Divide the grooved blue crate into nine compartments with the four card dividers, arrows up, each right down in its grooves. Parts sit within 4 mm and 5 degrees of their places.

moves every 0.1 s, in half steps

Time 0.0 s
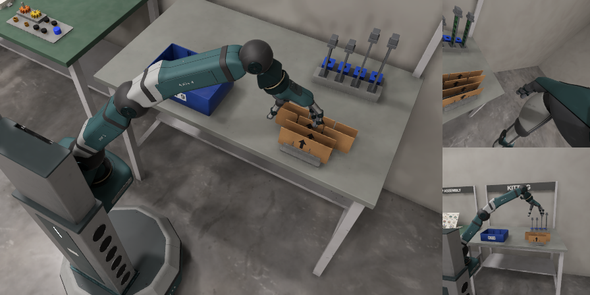C554 R549698420500600501599500488096t515488623i521606624m504606625e444691428

hold
R500498500
R500488500e500488500
R500476500e498474499
R500466500e497462501
R500458500e503462499
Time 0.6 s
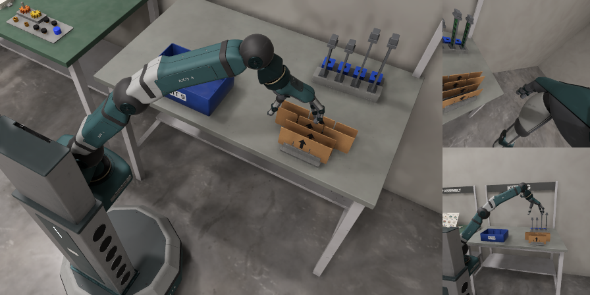C554 R549693420500600501599500488096t515488623i521606624m504606625e444686428

R500448500e512466500
R500448500e510466499
R500456500e503460499
R500460500e500458500
R500458500e500460500
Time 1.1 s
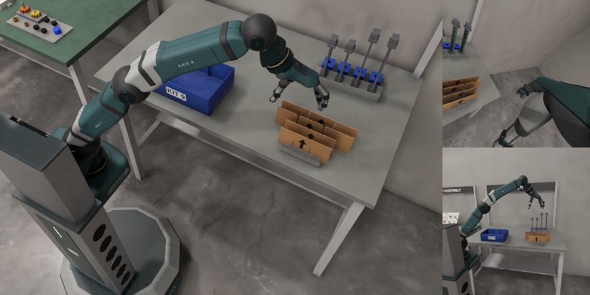C554 R549680420500600501599500488096t515488623i521606624m504606625e446676428

R500458500e503460499
R500460500e498458499
R500460500e500458500
R500458500e500460500
R500460500e497458501
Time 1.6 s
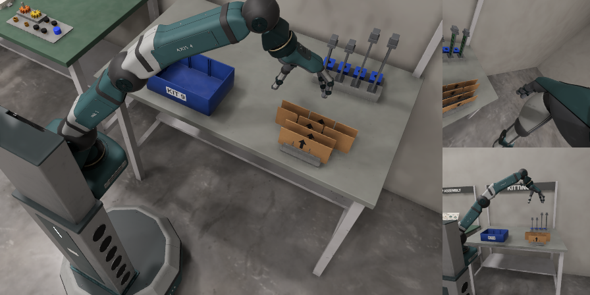C554 R549670420500600501599500488096t515488623i521606624m504606625e446665428

R500458500e500458500
R500458500e500458500
R500460500e500458500
R500460500e497458501
R500458500e500458500
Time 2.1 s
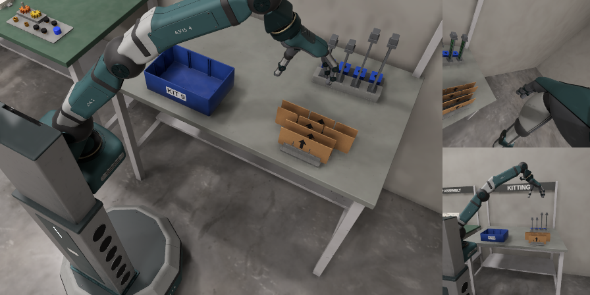C554 R549658420500600501599500488096t515488623i521606624m504606625e446654428

R500460500e497456501
R500468500e490450501
R500476500e487456502
Re493476500
R500496500
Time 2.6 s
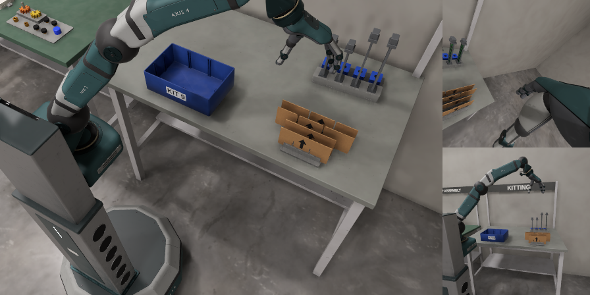C554 R549650420500600501599500488096t515488623i521606624m504606625e444643428

hold
hold
hold
B500500499
B500500493
B500500482
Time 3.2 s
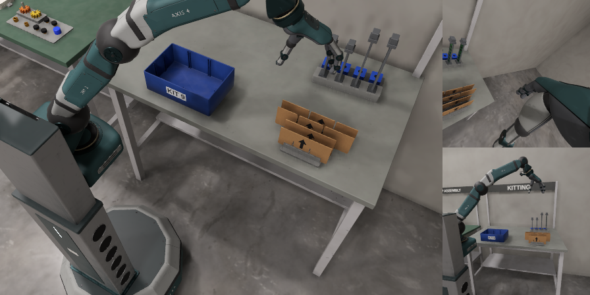C554 R549650419500600500599500488096t515488623i521606624m504606625e444643428

B500500469
R499500497 B500500458
B500500449
B500500441
B500500434
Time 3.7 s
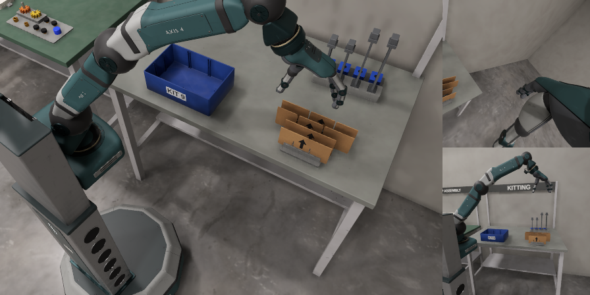C554 R548650396500600500596500474096t515488623i521606624m504606625e444643418

B500500428
R499500497 B500500423
B500500421
B500500421
B500500423
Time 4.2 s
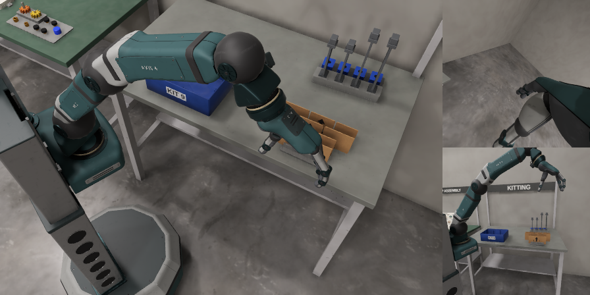C554 R532650348500600500584500445096t515488623i521606624m504606625e441643402

B500500425
B500500429
B500500435
B500500443
R499498502 B500500452
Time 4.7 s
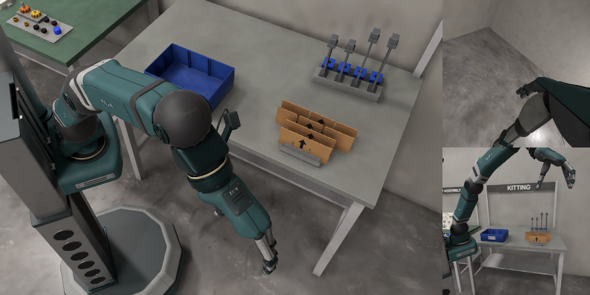C554 R509650313500600500567500426096t515488623i521606624m504606625e435643389

R501498503 B500500463
B500500473
B500500485
R502500501 B502500495
B512500500
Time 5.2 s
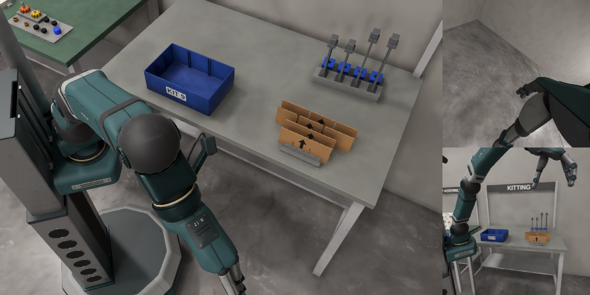C554 R500650304501600500561500420096t515488623i521606624m504606625e432643385

B527500501
B542500501
B552500501
B556500500
B555500500
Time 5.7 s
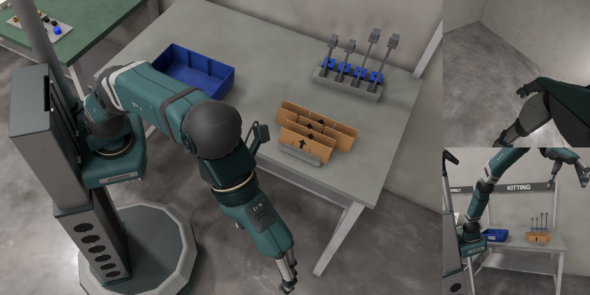C554 R522650310500600500561500421096t515488623i521606624m504606625e454643391

B548500500
B537500500
B521500500
hold
hold
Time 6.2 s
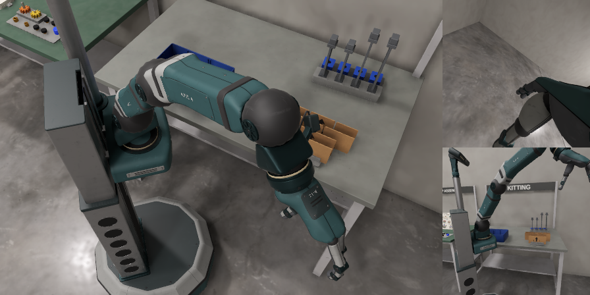C554 R538650315500600500561500421096t515488623i521606624m504606625e470643395

hold
hold
hold
hold
Rt512503501i500497501m500495500
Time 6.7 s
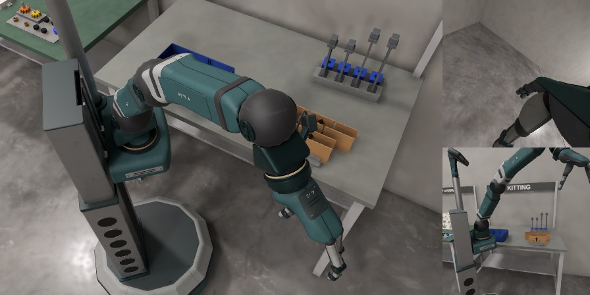C554 R537650314500600500561500421096t515488623i521606624m504606625e469643395

Rt515507501m500484501
Rt515519503i501484504m500484501
Rt511528503i503484504m498490503
Rt506530501i503484503m499485499
Rt505530498i501484501m501485498
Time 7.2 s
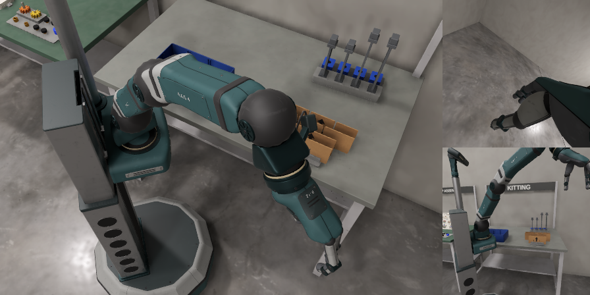C554 R537650314500600500561500421058t535515627i524588629m503587627e469643395

Rt506529495i499484501m502485498
Rt505524493i498484499m501485496
Rt504517494i498484498m500486495
Rt504511495i499489499m500486495
Rt503506496i500499500m500487494
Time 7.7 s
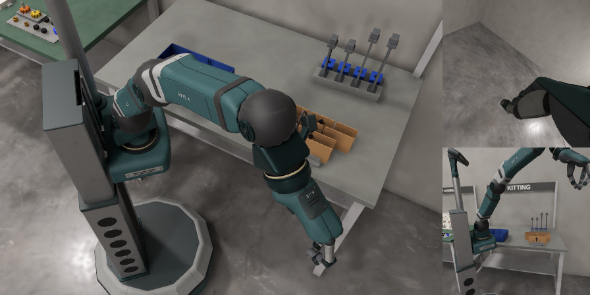C554 R537650314500600500561500421000t542549619i522560628m504562621e469643395

Rt503503497m500487493
R502502501t503501498i500501500m501488492
R514508508503498499500m501489492
R530518520504498500500t503500499i500498499m500489491
R553532537509496501500i500496499m500490490
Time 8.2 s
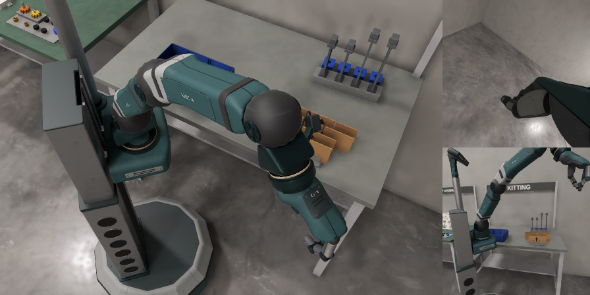C554 R540652316500600502561501421000t546552616i522562628m505543609e470644396

R571544552512496500500t503500499i500495498m500491490
R582552563513494501500i499494498m500492489
R584558571514494503500i499495498m500493489
R583558577514494503500i499495498m500494489
R580558582514496503500i500496498m500495490
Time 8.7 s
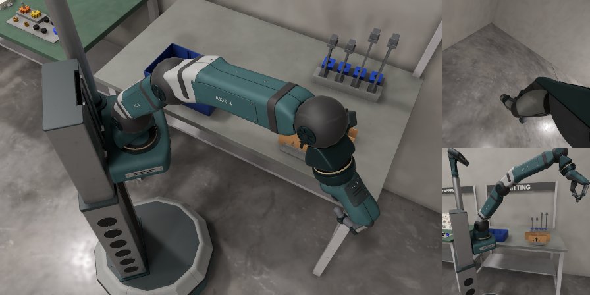C554 R558665331498599513565511425000t549552615i521554625m505531593e478646400

R574558588514496503500i500496498m500497492
R570558591513494505500i500496498m500499493
R566558593513494505500i500497498m500501495
R563558596512496507500i500497498m500501496
R558558600512496507500i500498498m500502496
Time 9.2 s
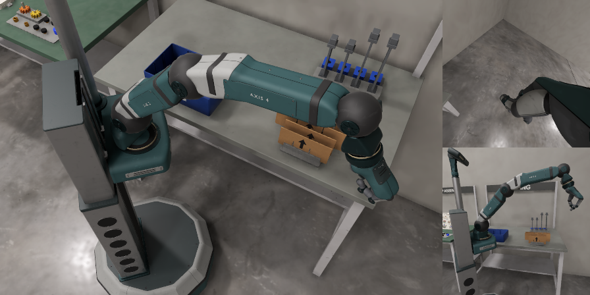C554 R578682358492596526568525431000t549552615i521547622m505528580e487648406

R552558602512496507500i500498498m500502496
R548560606511496509500m500502496
R542558607509496508500m500502496
R538558607509496508500m500502496
R532558608508496509500m500502496
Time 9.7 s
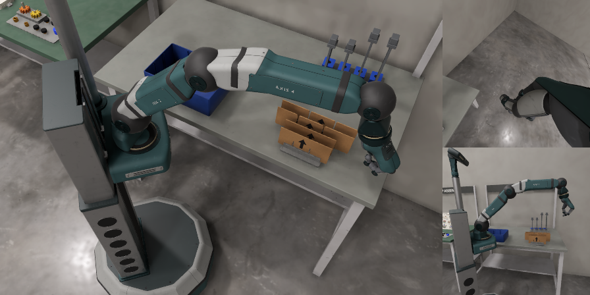C554 R590698386483592535568536436000t549552615i521545620m505532573e494651414

R527558610507496511500m500503497
R520560613507496511500m500503497
R514560612506496510500m500503497
R509560613506496510500m500503497
R504558610505498512500m500503497
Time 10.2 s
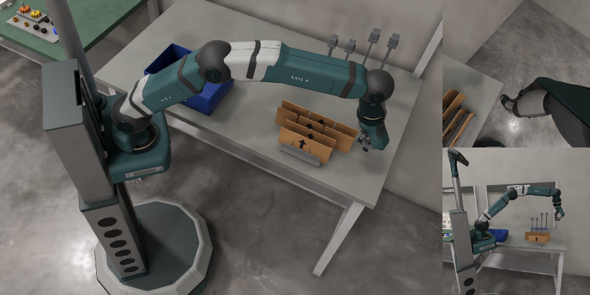C554 R595714416473588540566547442000t549552615i521545620m505536568e500654424

R498560612505498512500m500503497
R494562612503496511500m500503497
R487560610502496513500
R481562609502498513500
R476562606500498512500t500501500
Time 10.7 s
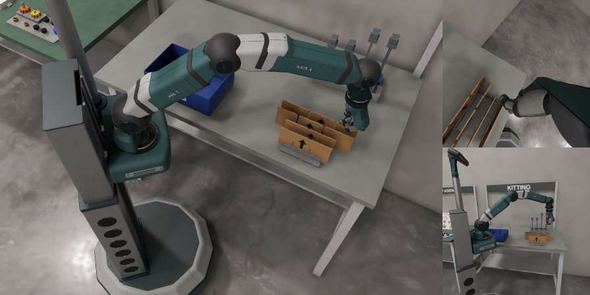C554 R592731445462582542562556445000t549552615i521545620m505540564e504657436

R472562597500496512500
R472560585498496511500
R479548561499498506500
R486534536500500504500
R494518515
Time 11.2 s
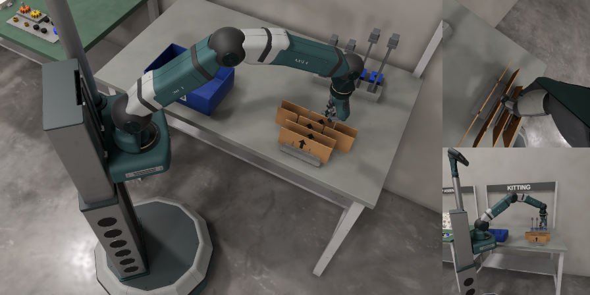C554 R586744465454579540559561446000t549553615i521545620m505540564e506661445

R498506503500500500500
hold
hold
hold
R496516502t500499500
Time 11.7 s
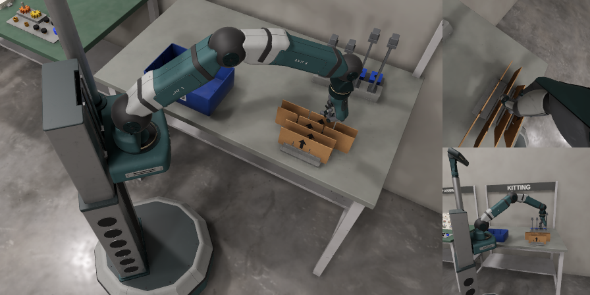C554 R585745466454579540558561446000t549553615i521545620m505540564e506661445

R492534507
R487550511500498500500
R483556513t499500500
R488552509
R494542503t500501500
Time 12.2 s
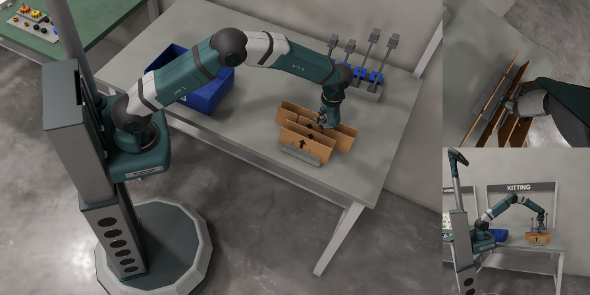C554 R582758468454579540559561447000t549552615i521545620m505540564e507662447

R497532501t500501500
R500524500
R500516500
R501512498t500499500
hold
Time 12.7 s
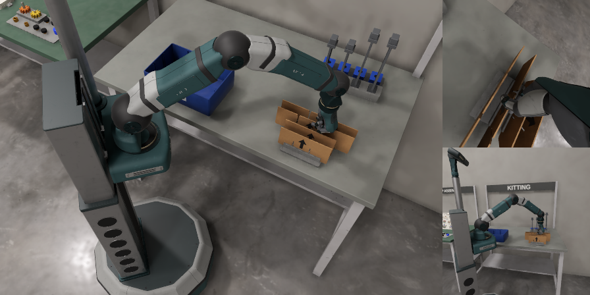C554 R582764468454579540559561447000t549553615i521545620m505540564e508665447

hold
Rt500501500
hold
Rt488506500
Rt486506500
Rt487505500
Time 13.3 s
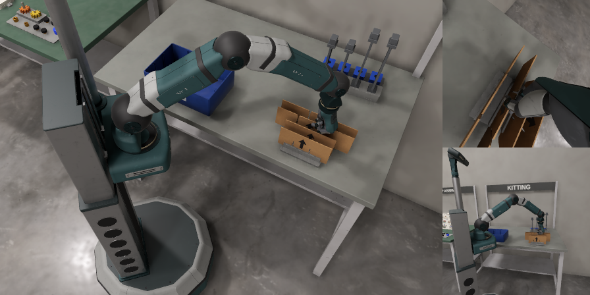C554 R582764468454579540559561447000t540557615i521545620m505540564e509665447

Rt487503500
Rt487501501
Rt486499502i499499499
Rt486497502i499498499
Rt486496502
